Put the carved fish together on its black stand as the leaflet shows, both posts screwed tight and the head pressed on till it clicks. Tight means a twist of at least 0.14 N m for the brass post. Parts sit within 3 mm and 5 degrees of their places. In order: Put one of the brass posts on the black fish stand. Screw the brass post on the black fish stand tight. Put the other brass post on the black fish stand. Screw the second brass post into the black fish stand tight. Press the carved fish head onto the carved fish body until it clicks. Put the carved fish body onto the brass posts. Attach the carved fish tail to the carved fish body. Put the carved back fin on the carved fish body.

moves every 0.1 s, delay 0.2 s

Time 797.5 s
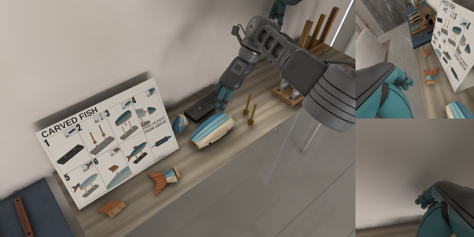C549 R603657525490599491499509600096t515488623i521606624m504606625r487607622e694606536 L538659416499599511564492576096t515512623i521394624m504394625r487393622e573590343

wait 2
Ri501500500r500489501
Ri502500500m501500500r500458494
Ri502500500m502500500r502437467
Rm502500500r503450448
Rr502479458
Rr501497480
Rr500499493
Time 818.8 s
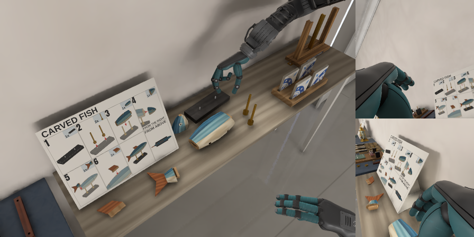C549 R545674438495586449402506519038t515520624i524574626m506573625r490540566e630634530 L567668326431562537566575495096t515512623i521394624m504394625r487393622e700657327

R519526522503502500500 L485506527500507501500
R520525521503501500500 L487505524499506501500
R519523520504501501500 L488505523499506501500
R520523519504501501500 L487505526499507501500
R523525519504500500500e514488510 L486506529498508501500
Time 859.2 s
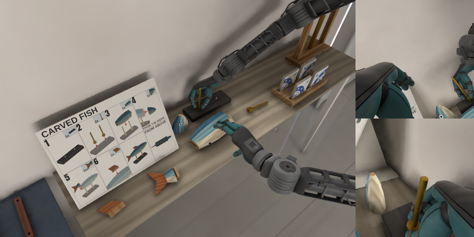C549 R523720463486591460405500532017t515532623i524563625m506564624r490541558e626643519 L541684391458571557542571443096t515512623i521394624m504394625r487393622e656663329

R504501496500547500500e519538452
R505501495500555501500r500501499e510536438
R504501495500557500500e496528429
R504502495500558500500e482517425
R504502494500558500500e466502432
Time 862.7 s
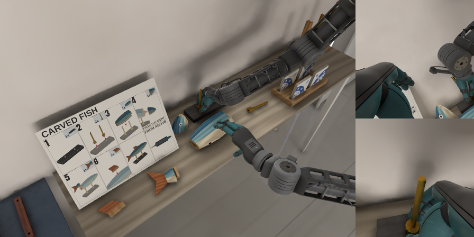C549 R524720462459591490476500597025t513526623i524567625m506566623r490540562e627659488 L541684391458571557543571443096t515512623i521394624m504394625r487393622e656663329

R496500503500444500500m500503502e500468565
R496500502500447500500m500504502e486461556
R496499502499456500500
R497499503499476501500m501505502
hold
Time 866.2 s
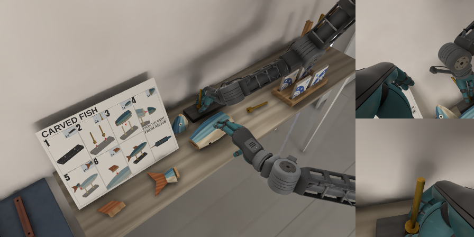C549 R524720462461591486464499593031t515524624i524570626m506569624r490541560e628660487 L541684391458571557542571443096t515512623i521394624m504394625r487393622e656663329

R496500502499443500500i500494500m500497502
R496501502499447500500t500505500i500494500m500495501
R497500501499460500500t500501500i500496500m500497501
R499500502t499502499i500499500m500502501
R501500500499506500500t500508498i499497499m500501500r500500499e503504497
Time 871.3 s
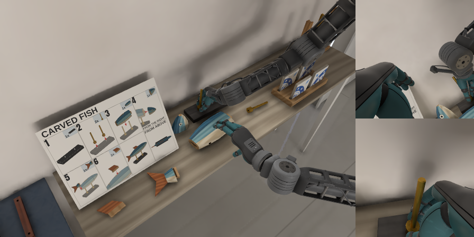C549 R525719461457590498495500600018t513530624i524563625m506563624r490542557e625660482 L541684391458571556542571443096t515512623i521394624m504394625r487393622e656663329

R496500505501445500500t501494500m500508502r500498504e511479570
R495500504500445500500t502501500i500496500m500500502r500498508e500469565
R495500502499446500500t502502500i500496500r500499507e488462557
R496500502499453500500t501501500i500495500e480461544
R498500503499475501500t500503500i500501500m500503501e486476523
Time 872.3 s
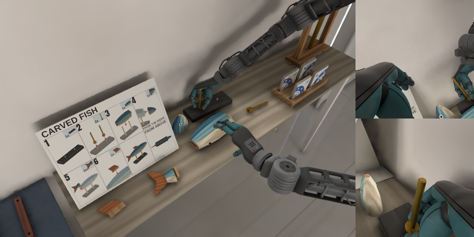C549 R524720462475591467421500561017t514531623i524563625m506563624r490540563e630651511 L541684392458571557543571443096t515512623i521394624m504394625r487393622e656663329

R504501495500556500500i498488496e488521429
R504501494500552500500t503514496i498491498m499493498e477509435
R504501495500531500500t501505498i500497499m500499499r500500501e482501463
R502501498500506500500t500500499i500502500m501502500
R500501504500478499500t500497500i500504500m501504500
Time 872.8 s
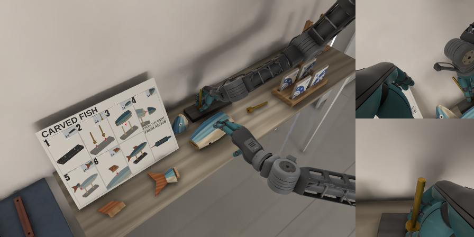C549 R525720461457590497493500600017t514531624i524563625m506563624r490540560e624660481 L541684391458571556542571443096t515512623i521394624m504394625r487393622e656663329

R498500505501456499500t500497500i500505500m501505501e518492557
R496500506501446500500m500505501e514482569
R495500505500444500500m500504501e504472567
R495500503499446500500m500504501e493464559
R495499502499449500500m500505502e480459548
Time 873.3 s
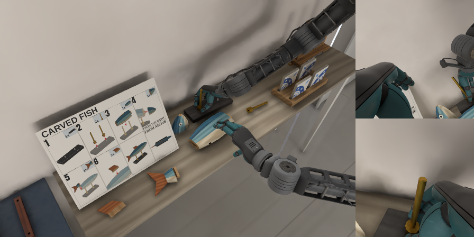C549 R524720462467591475438499578026t514526624i524569625m507565623r490540562e629653507 L541684391458571557543571443096t515512623i521394624m504394625r487393622e656663329

R496499503499466501500m500505502e482469530
R498499503499487501500m500505502
R500500500499497500500
Rt499502499
Rt500501500m500501501
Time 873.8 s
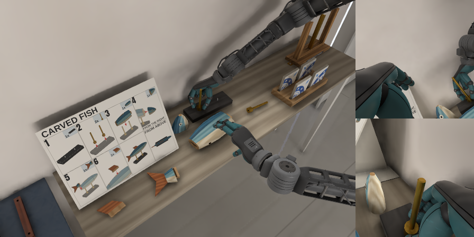C549 R524720462487591460404500529029t514526624i524569625m507570624r490540562e624641520 L541684391458571557543571443096t515512623i521394624m504394625r487393622e656663329

hold
R499500500t500501500m500500501
R498500500t501498500i500497500m500499501r500500505
Rt502498501i500493500m500493501
Rt502506499i499497499m500499499r500500502
Rt503520495i498494498m499495497r500501498
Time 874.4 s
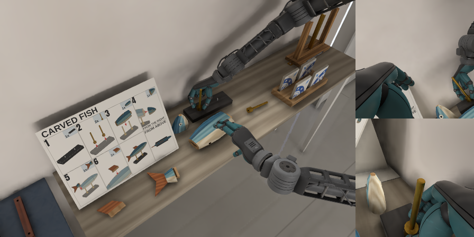C549 R523720462488591460404500529028t514524624i524567625m507568625r490540564e623641520 L541684391458571557543571443096t515512623i521394624m504394625r487393622e656663329

Rt504532489i498490496m499490495r500500497
Rt504530487i498487495m499488495r500500497
R499499500500501500500t504527489i498483494m500489496r500500497
R500500499500512500500t503519494i499487496m500492498r500500497
R501501498500526500500t503518494r500500497
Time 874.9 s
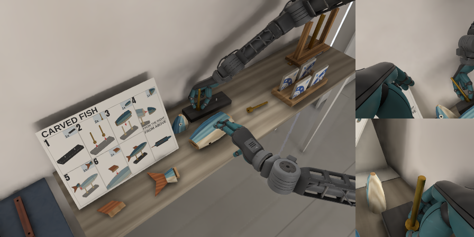C549 R523720462488591460404500529016t514533622i523565624m506564623r490540562e623641520 L541684391458571557543571443096t515512623i521394624m504394625r487393622e656663329

R503502498499530500500t504522492i498486496m500490497r500501497
R503502498499527500500t505526490i497484495m499489496r500501497
R503503498500525500500t505529487i497483493m499487494e505517474
R503504498500525500500i497483493r500501498
R504504498500525500500t506529487
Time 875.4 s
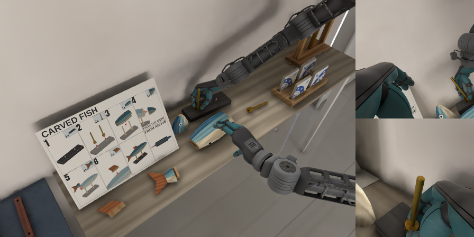C549 R523720462472590468425500566016t514533623i524564625m506563624r490541558e630653507 L541684391458571557542571443096t515512623i521394624m504394625r487393622e656663329

R504504498500525499500r500501499
R504504499500525499500
R504504499500525499500
R504505499500525499500t509528488r500501500
R504505499500525499500e487503469
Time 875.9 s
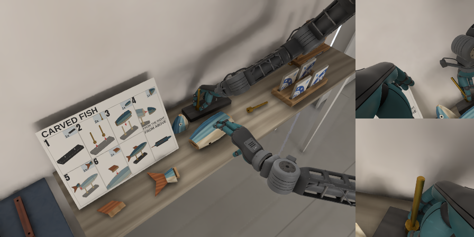C549 R523720462460590483462500592015t511534622i524564625m506564624r490543556e628659491 L541684391458571556542571443096t515512623i521394624m504394625r487393622e656663329

R504505499500525499500t512527488i497482493
R505505499500525499500
R505505499501518499500
Rt514527488m499485493
hold
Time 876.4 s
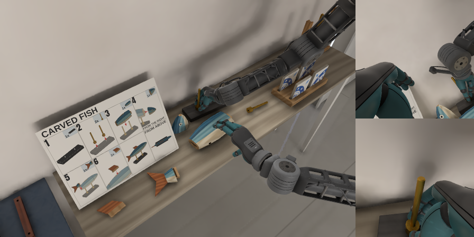C549 R523720461457590501504500600015t509535622i525564625m506565624r490543556e622660476 L541684391457571556542571443096t515512623i521394624m504394625r487393622e656663329

Rt515526489m499484493
hold
Rt512520492i497486495m500488495
R504504501499497500500t502508498i499496499m500496499
R504502501499493500500t497500499i500502500m500501500
R503501502500492499500t497498500i500504500m500504501
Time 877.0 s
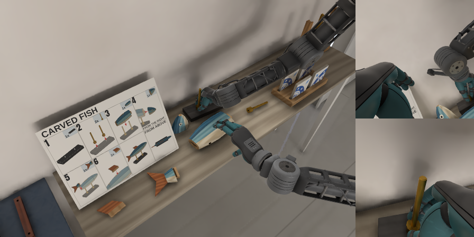C549 R523720462457590502504500600016t512533623i525563625m506564623r490543556e622660476 L541684391458571557542571443096t515512623i521394624m504394625r487393622e656663329

R502500501500492499500t498496500i500505500m500506501
R501500501500495500500t501490501i499507500m500510502r500498504
Rt504490501m501511501r500497506
Rt504493501i499503500m501510501r500497507
Rt503498501m501508501r500499505
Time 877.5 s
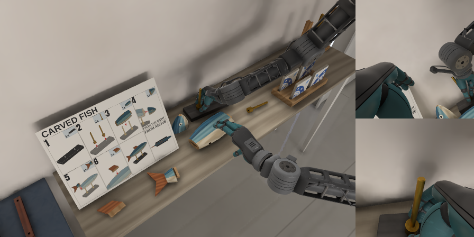C549 R524719462458591498494500600036t513522624i524572625m506575624r490541561e624660480 L541684391458571557542571443096t515512623i521394624m504394625r487393622e656663329

Rr500500504
Rm500503501
Rm500502501e497498506
Rm500501501e492495513
R500501500m500500501e489492516
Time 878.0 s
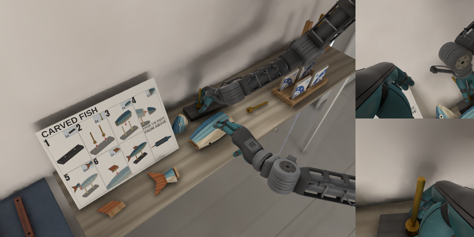C549 R524719462458591498494499600039t514522624i524572625m507579625r490540566e624660481 L541684391458571557543571443096t515512623i521394624m504394625r487393622e656663329

Rm500499501e488491515
R500501500m500499501
Rm499498501
hold
Rm499498501
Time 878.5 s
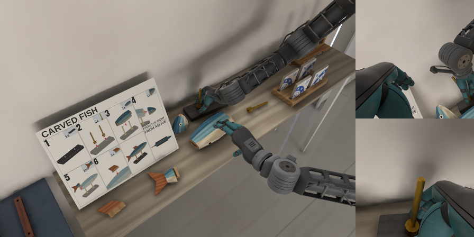C549 R524719462458591498494499600038t514522624i524572625m507578626r490540566e620657487 L541684391458571557542571443096t515512623i521394624m504394625r487393622e656663329

hold
Rm500498500
R502497499m500498500
R505490499499499500500m499497500
R508480500m500497499
R511472501t501499500i500501500e506498515
R515467502500499500500e508497519
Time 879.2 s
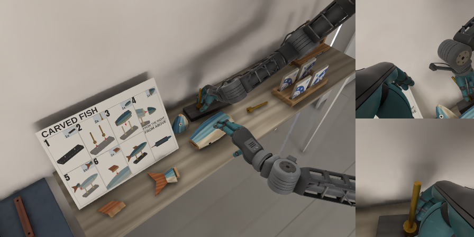C549 R526715462458591497493500600037t514522624i524572625m506574626r490540566e622657489 L541684391458571557543571443096t515512623i521394624m504394625r487393622e656663329

R519466503500497500500t500499500e511497522
R519473503500492499500
R517484505501487499500
R516492506501483499500
R517496507501479499500
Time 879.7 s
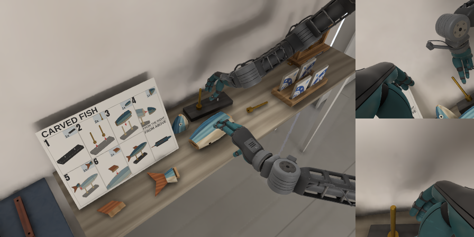C549 R536700464459591492479499598038t515521624i524573625m506573625r490540566e628655502 L541684391458571557542571443096t515512623i521394624m504394625r487393622e656663329

R518497507501477499500
R519497508501476500500
R518497507501477500500e514472541
R517497506501479499500e510469537
R515497506500480499500
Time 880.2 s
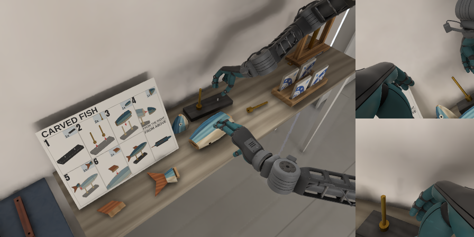C549 R546698466466592479443498582038t515521624i524573625m506573625r490540566e638644523 L541684391458571557543571443096t515512623i521394624m504394625r487393622e656663329

R515498505500480499500
R516498506501479499500
R517497507501478499500
R518496507500477499500
R518496507500477499500
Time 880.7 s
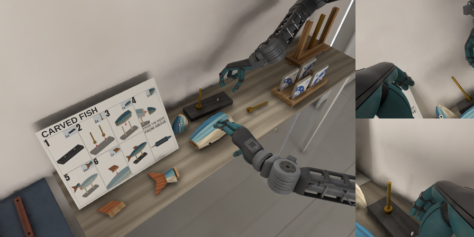C549 R556696469479593468414498551038t515521624i524573625m506573625r490540566e642626538 L541684391458571557542571443096t515512623i521394624m504394625r487393622e656663329

R517497507501477499500
R516497506501478499500
R517497506501478499500
R520497507501475499500
R515497505500480499500
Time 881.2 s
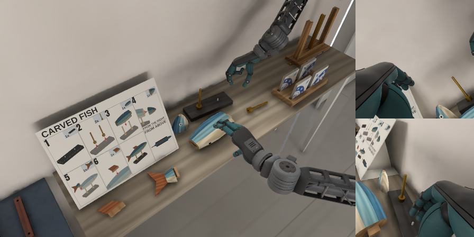C549 R566695473495593464401499510038t515521624i524573625m506573625r490540566e640603548 L541684391458571557542571443096t515512623i521394624m504394625r487393622e656663329

R507498503500490499500
hold
hold
hold
hold
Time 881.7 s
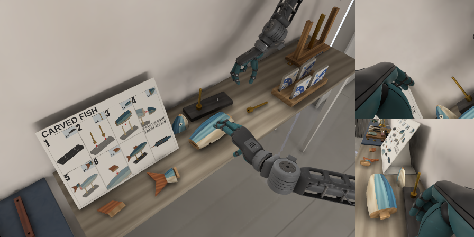C549 R569694474501593464400500496038t515521624i524573625m506573625r490540566e639595549 L541684391458571557543571443096t515512623i521394624m504394625r487393622e656663329

Li501500500r500511501
Li502500500m501500500r500542494
Li502500500m502500500r502563467
Lr503550448
Lr502522457
Lr501503477
hold
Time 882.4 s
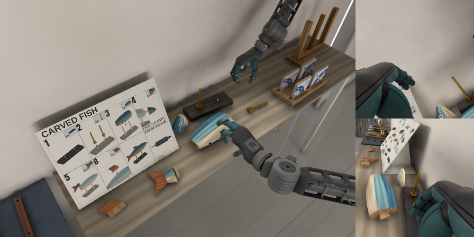C549 R569694474501593464400500496038t515521624i524573625m506573625r490540566e639595549 L541684391458571557543571443096t515512623i523394624m506394625r490460580e656663329

Lr500499496
B500500494
B500500480
B500500462
B500500448
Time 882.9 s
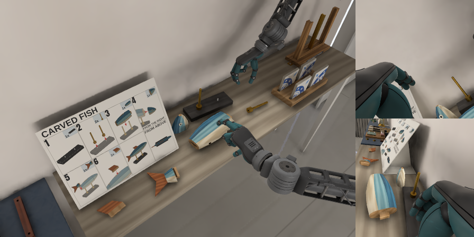C549 R570694475501593464400500497038t515521624i524573625m506573625r490540566e642595550 L541684393458571557542571443096t515512623i523394624m506394625r490460566e654663329

B500500441
B500500440
B500500447
B500500461
B500500479
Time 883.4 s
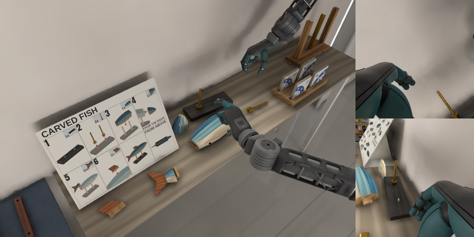C549 R587694495493593465402500519038t515521624i524573625m506573625r490540566e672595552 L541684421472571565528571435096t515512623i523394624m506394625r490459566e638663334

hold
hold
hold
hold
L502501502499500500500t500499500i501501500m500501500
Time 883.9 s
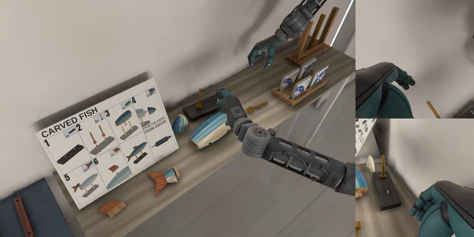C549 R590694498492593465403500523038t515521624i524573625m506573625r490540566e677595552 L541684426474571566526571434096t515512623i523394624m506394625r490459566e635663335

L511506511495499497500t500488501i500515501m500512500
L521511521491498495500i500515501
L524513524490498495500t500486501i500513500m500512500
L522511521491498496500t500490500i500512500m500512500
L520510520491497496500t500489500i500512500m500512500
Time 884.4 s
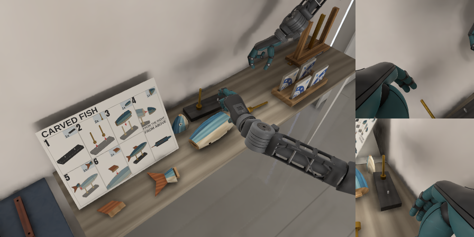C549 R590694498492593465403500523038t515521624i524573625m506573625r490540566e677595552 L547688432476578559530563429079t515501624i523409625m506405625r490459566e637663335

L521511521491498495500t500488500i500512500m500512500e504502508
L519510520491498495500t500488500i500512500m500512500e499500504
L516509516492498496500t500490500i500511500m500512500e498500504
L517509517492498496500t500491500i500505500m500511500e498501507
L519510519492498496500t500492500i500503500m500505500e497501509
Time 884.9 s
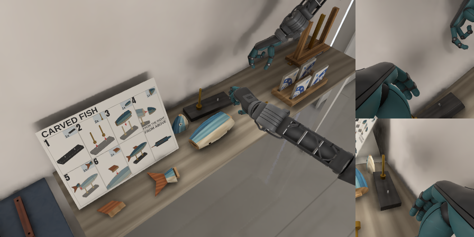C549 R590694498492593465403500523038t515521624i524573625m506573625r490540566e677595552 L558693442481588544538548421042t515483625i523428625m506424625r490459566e639664339

L520510521491498496500t500497500m500503500e496500510
L520511520491498496500e494500511
L518510518492498496500t500493498i500505499m500505498r500500499e493500511
L517509517493499496500t500499500i500501500m500501500r500501500e493499511
L518509519492499496500t500492498i500503499m500503499r500500499e491498513
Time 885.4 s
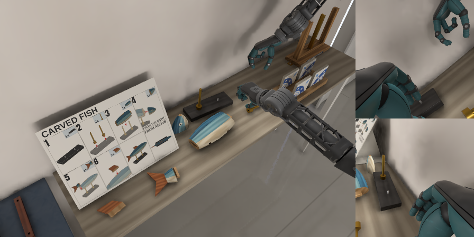C549 R590694498492593465403500523038t515521624i524573625m506573625r490540566e677595552 L570700452487595527544530416026t515475624i523433625m506433625r490459566e637664344

L520511521491498495500t500502501i500498501m501498501r500500501e494499519
L520511521491498495500e500500524
L520512520491498496500m500498501
L522512522490498496500t500501500e502498529
L524512524490498495500e494496528
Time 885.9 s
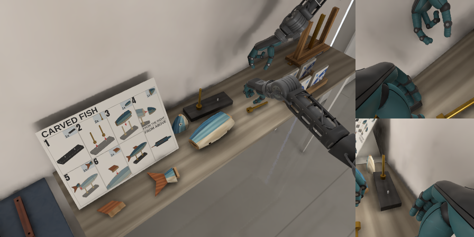C549 R590694498492593465403500523038t515521624i524573625m506573625r490540566e677595552 L580705461494599513548514414025t515473624i524433626m507433625r490460566e635664355

L514508516493498497500e492496517
L504503505i500500499
hold
hold
L502513502500500499500t500499500m500501499e491498497
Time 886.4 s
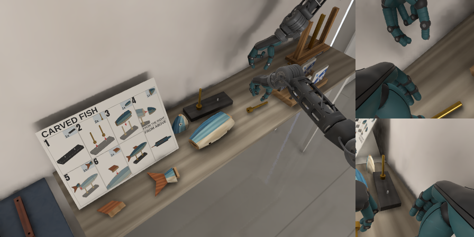C549 R590694498492593465403500523038t515521624i524573625m506573625r490540566e677595552 L587709469499600501551502414025t515474624i523433625m506433626r490460566e634663363

L503525503t500494499i500502500m500503499r500500499e483497495
L501526501t500500501i500499500m500501500r500500499e483496495
L500520501501499499500t500494499i500502500m500503500e491498498
L501515501t500502500i500500501m500499500r500500501e495498499
L501513501t500502500m500499500r500500501e495498499
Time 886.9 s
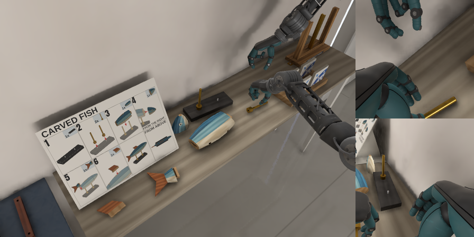C549 R590694498492593465403500523038t515521624i524573625m506573625r490540566e677595552 L588718469499600501551501414022t515471624i524433625m506434625r490460565e628661362

L500513500e494498500
L500512500e494498500
L500507499i500500499
hold
hold
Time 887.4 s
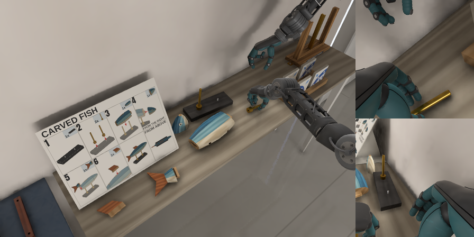C549 R590694498492593465403500523038t515521624i524573625m506573625r490540566e677595552 L589725470500600502552501414023t515473624i524434626m506434625r490460566e625660362

hold
Lt500495500i500504500m500504500
hold
Lt500495500i500504500m500505500
L499502500t500494500i500504500m500505500
Li500504500m500505500
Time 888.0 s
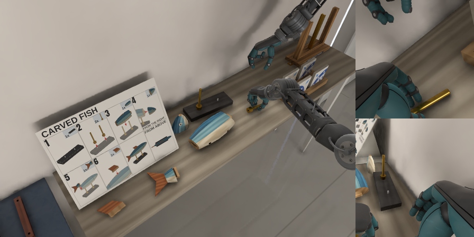C549 R590694498492593465403500523038t515521624i524573625m506573625r490540566e677595552 L589725469501600502552501414017t515470625i524438625m506438625r490460566e625660362

Lt500493499i500504500m500505500
Lt500492499i500504500m500505500
L500502500t500492499i500504500m500505500
Lt500498499i500504500m501500500
Li500505500m500499499
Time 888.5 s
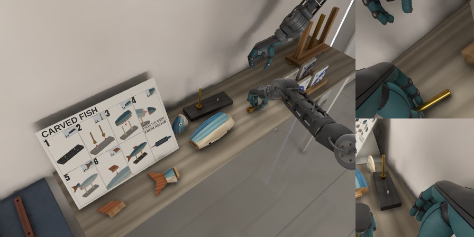C549 R590694498492593465403500523038t515521624i524573625m506573625r490540566e677595552 L589725470501600501552501414007t515467625i524444625m506444626r490460566e625660362

Lt500493498i500501499m500503498
Lt501486496i499503498m499506498r500500498
Lt502480494i498505497m499508497r500500497
Lt502480494i498507498m499508497r500500497
Lt502482494i498507497m500509496r500500497
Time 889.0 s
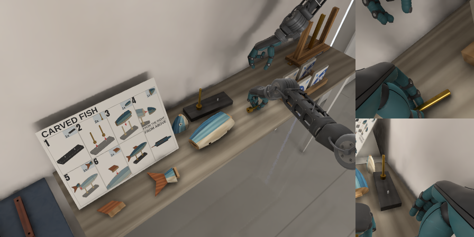C549 R590694498492593465403500523038t515521624i524573625m506573625r490540566e677595552 L589725470501600502552501414005t515465625i524445625m506445625r490460565e625660362

Li499508497r500500497
Lr500500497
Lr500500497
hold
L500500500r500499497
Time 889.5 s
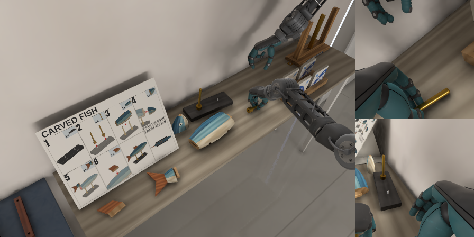C549 R590694498492593465403500523038t515521624i524573625m506573625r490540566e677595552 L589725470500600502552501414005t516465625i524445625m507445625r490460560e625660362

L500493500
L500483500
L500472500r500499499
L499467499501500500500
L498468498505498497500
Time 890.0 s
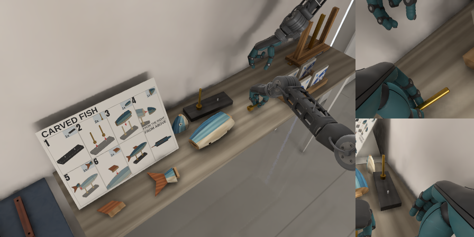C549 R590694498492593465403500523038t515521624i524573625m506573625r490540566e677595552 L589717469500600502552501414005t516465625i524445625m507445626r490458557e624660360

L498474497509495494500
L497486496513493492500
L497496496515492490500
L497501495515492489500m498510495r500499499
L497500495516492490500
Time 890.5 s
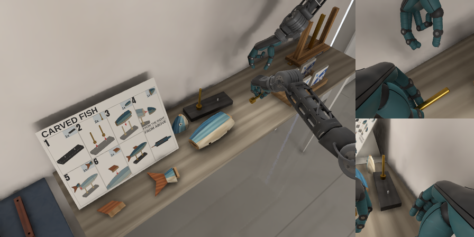C549 R590694498492593465403500523038t515521624i524573625m506573625r490540566e677595552 L588708468513596523562510422005t516465625i524445625m507445626r490458556e627662353

L497501495516491490500
L498501495516491489500
L497502495516491489500
L497501495516491490500
L498502495515492491500
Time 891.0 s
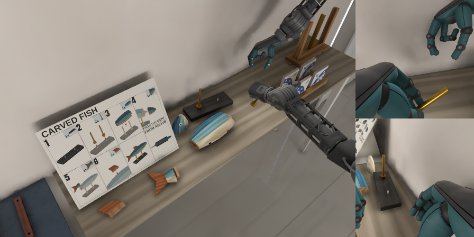C549 R590694498492593465403500523038t515521624i524573625m506573625r490540566e677595552 L587708467524583550575517436005t516465625i524445625m506445625r490457555e633664346

L498502496515492490500
L498502496516491489500
L498502496517491489500
L499502496517491490500
L497502496516491490500
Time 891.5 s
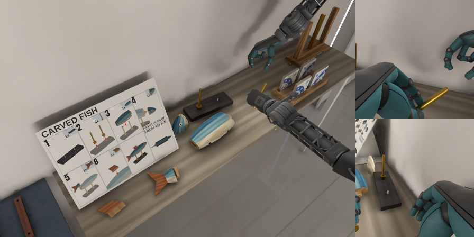C549 R590694498492593465403500523038t515521624i524573625m506573625r490540566e677595552 L586708466528559576587517455004t516465625i524445625m506445625r490457555e633663340

L498502496515492490500
L497502496515492490500e472490495
L498503496516491489500e483494501
L500503497517491489500
L499502497517491489500
